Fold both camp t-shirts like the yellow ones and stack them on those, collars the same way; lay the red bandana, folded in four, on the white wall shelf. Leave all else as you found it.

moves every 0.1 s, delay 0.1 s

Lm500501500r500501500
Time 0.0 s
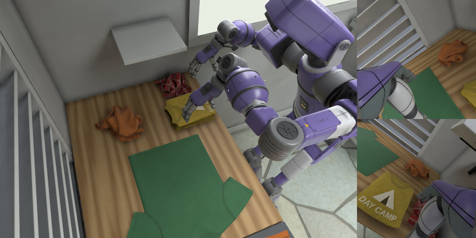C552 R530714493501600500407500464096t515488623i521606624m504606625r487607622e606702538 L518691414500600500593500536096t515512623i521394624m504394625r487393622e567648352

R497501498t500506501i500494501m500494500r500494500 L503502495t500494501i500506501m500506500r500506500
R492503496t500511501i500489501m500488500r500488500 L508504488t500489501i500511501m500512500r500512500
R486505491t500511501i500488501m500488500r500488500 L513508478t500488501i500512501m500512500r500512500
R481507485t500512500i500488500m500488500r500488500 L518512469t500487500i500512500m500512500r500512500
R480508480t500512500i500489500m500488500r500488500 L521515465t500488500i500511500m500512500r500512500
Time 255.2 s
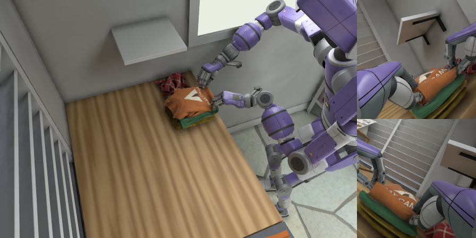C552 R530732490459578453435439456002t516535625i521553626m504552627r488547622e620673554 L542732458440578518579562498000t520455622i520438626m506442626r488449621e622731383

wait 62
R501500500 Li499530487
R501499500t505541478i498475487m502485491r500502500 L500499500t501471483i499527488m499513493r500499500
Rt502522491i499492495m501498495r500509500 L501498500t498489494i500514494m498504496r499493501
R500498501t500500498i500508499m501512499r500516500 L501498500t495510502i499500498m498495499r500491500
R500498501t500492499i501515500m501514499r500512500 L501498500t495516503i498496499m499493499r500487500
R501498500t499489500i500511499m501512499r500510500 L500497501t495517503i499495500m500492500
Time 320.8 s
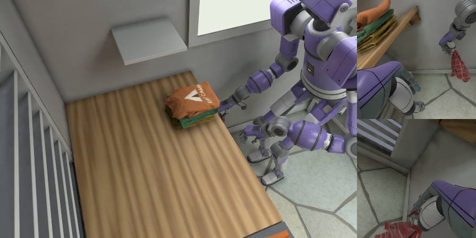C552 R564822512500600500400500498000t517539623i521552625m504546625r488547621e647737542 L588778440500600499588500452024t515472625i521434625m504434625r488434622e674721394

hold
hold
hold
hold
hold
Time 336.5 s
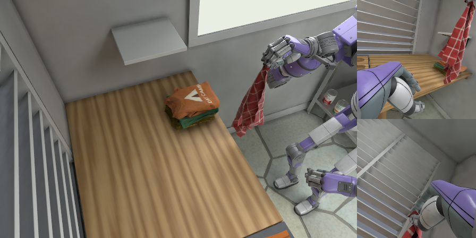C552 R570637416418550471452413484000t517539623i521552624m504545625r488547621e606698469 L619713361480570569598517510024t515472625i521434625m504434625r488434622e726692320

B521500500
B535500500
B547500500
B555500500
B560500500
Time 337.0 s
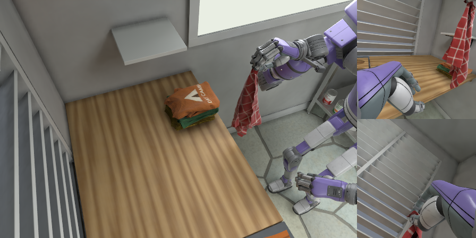C552 R558637411418550471453413484000t517539623i521552624m504545625r488547621e593698464 L607713356480570569598517511024t515472625i521434625m504434625r488434622e714691315

B562500500
B560500500
B554500500
B544500500
B532500500
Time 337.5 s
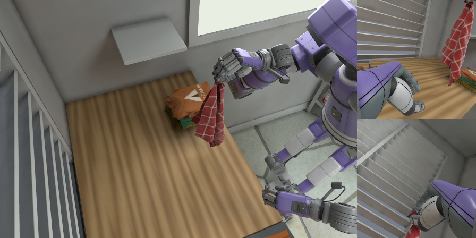C552 R527637399419550471452414484000t517539623i521552624m504545625r488547621e563698453 L576713345481570569598517510024t515472625i521434625m504434625r488434622e683692304

B517500500
R504498501
hold
hold
hold
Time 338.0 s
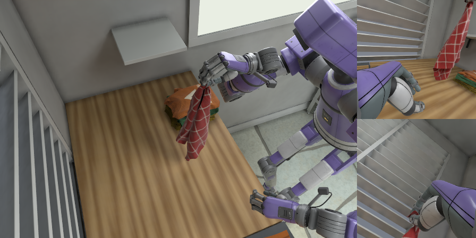C552 R520637396418550471453413484000t517539623i521552624m504545625r488547621e555698450 L569713342480570569598517510024t515472625i521434625m504434625r488434622e675692300

hold
hold
hold
hold
hold
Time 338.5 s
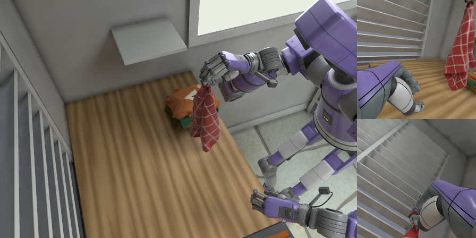C552 R519637396418550471453413484000t517539623i521552624m504545625r488547621e555698450 L569713342480570569598517510024t515472625i521434625m504434625r488434622e675692300

hold
hold
hold
hold
hold
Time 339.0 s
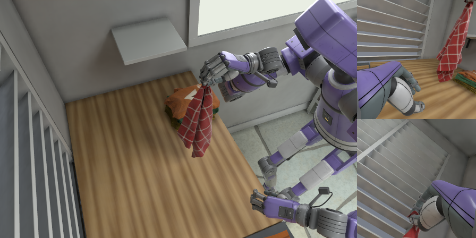C552 R519637396418550471453413484000t517539623i521552624m504545625r488547621e554698450 L568713342480570569598517510024t515472625i521434625m504434625r488434622e675692300

hold
hold
hold
hold
hold
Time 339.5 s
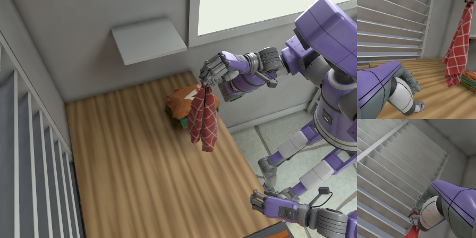C552 R519637396418550471452413484000t517539623i521552624m504545625r488547621e554698450 L568713342480570569598517510024t515472625i521434625m504434625r488434622e675692300

hold
hold
hold
hold
hold
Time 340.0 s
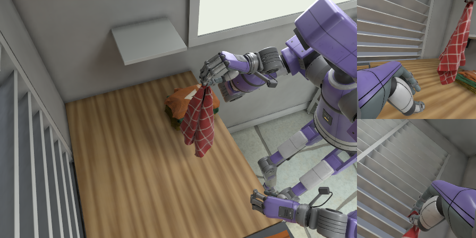C552 R519637396418550471452413484000t517539623i521552624m504545625r488547621e554698450 L568713342480570569598517510024t515472625i521434625m504434625r488434622e675692300

hold
hold
hold
hold
hold
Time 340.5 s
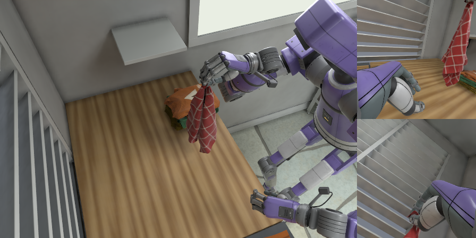C552 R519637396418550471453413484000t517539623i521552624m504545625r488547621e554698450 L568713342480570569598517510024t515472625i521434625m504434625r488434622e675692300

hold
hold
hold
hold
hold
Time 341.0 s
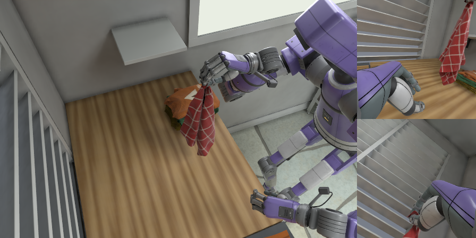C552 R519637396418550471453413484000t517539623i521552624m504545625r488547621e554698450 L568713342480570569598517510024t515472625i521434625m504434625r488434622e675692300

hold
hold
hold
hold
hold
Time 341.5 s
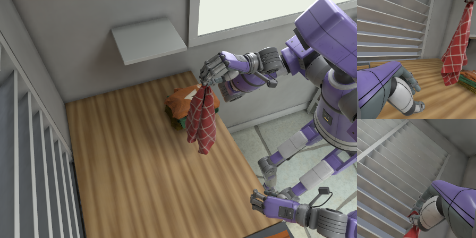C552 R519637396418550471452413484000t517539623i521552624m504545625r488547621e554698450 L568713342480570569598517510024t515472625i521434625m504434625r488434622e675692300

hold
hold
hold
hold
hold
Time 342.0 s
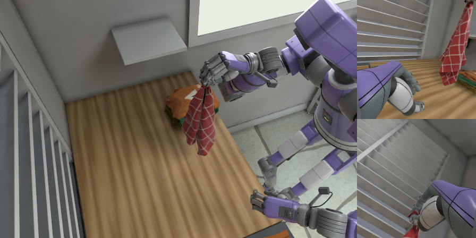C552 R519637396418550471453413484000t517539623i521552624m504545625r488547621e554698450 L568713342480570569598517510024t515472625i521434625m504434625r488434622e675692300

hold
hold
hold
hold
hold
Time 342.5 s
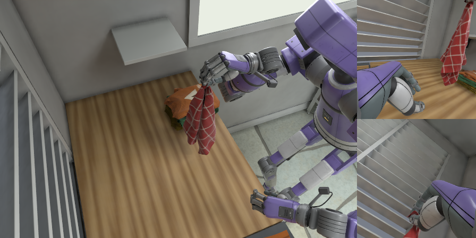C552 R519637396418550471453413484000t517539623i521552624m504545625r488547621e554698450 L568713342480570569598517510024t515472625i521434625m504434625r488434622e675692300

hold
hold
hold
hold
hold
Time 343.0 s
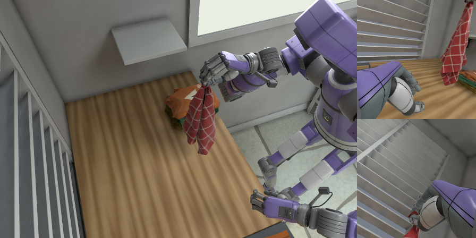C552 R519637396418550471453413484000t517539623i521552624m504545625r488547621e554698450 L568713342480570569598517510024t515472625i521434625m504434625r488434622e675692300

hold
hold
hold
hold
hold
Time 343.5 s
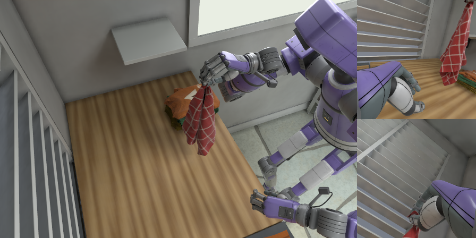C552 R519637396418550471452413484000t517539623i521552624m504545625r488547621e554698450 L568713342480570569598517510024t515472625i521434625m504434625r488434622e675692300

hold
hold
hold
hold
hold
hold
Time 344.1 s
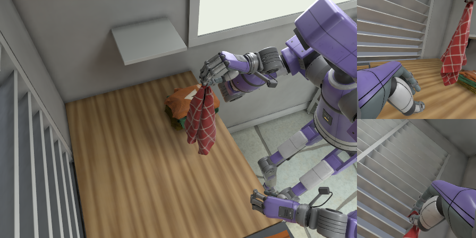C552 R519637396418550471453413484000t517539623i521552624m504545625r488547621e554698450 L568713342480570569598517510024t515472625i521434625m504434625r488434622e675692300

hold
hold
hold
hold
hold
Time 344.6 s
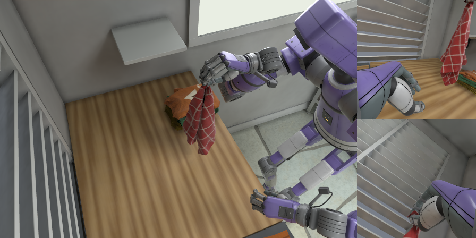C552 R519637396418550471453413484000t517539623i521552624m504545625r488547621e554698450 L568713342480570569598517510024t515472625i521434625m504434625r488434622e675692300

hold
hold
hold
hold
hold
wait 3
